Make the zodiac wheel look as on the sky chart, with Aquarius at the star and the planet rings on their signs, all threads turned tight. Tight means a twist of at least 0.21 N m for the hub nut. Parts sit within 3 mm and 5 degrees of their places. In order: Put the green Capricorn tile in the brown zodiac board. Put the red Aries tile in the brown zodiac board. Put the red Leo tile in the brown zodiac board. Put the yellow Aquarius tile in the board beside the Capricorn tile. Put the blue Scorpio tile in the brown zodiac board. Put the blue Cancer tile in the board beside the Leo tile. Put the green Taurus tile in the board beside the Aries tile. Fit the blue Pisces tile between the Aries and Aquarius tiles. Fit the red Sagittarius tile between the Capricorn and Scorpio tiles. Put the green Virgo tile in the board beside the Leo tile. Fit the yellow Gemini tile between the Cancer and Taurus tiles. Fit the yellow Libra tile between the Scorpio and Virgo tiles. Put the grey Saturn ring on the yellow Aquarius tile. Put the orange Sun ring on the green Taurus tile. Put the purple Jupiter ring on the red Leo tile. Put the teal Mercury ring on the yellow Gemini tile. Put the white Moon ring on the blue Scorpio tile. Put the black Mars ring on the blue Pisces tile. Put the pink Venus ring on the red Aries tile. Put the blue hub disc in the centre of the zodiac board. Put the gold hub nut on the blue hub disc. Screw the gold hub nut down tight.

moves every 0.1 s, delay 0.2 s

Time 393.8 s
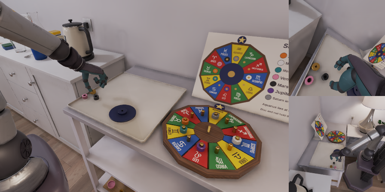C533 R440597420501600500573499568043t515518625i524575625m506575626r490540566l478539559e411493329

hold
hold
hold
hold
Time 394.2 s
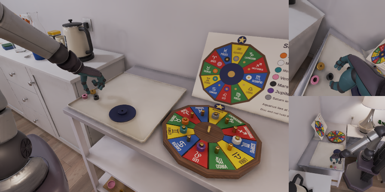C533 R438600421500600500573500569043t515518625i524575625m506575626r490540566l478539559e410494332

hold
R501499499
hold
hold
R501499499
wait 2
R500508498t500506500i500495500m500494500e494501506
R500516498
R500523498t500506500i500495500m500494500
R500523498t500506499i500495500m500494499
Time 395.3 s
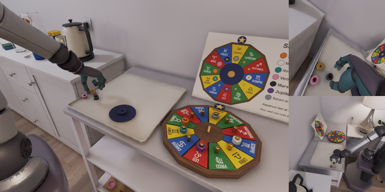C533 R438601421500600500573500569037t515520625i524573625m506572626r490540566l478539559e409494333

R500519498t499506500i500495500m500494500
R500513499i500495500m500495500
R500508499t500504500i500495500m500495500
Ri500495500m500497500
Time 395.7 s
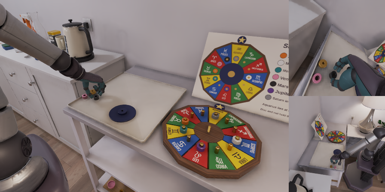C533 R438608421500600500573500569023t515527625i524566625m506565625r490540566l478539559e407495338

Ri500499500m500499500
Rt500506498i500499499m500498499r500500499l501500499
Rt500507498i499498499m500497498r500500497l501500497
Rt500507498i499497499m500496498
Rr500500497
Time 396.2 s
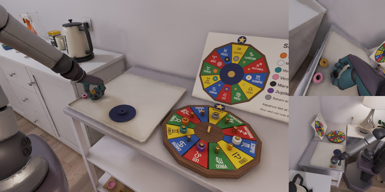C533 R438610421500600500573500569020t515529625i524564626m506563626r490540566l478539559e406496339

Ri500496499m500496499r500500497l500501498
R500496499
R501490499
R505479498r500501498l500501498
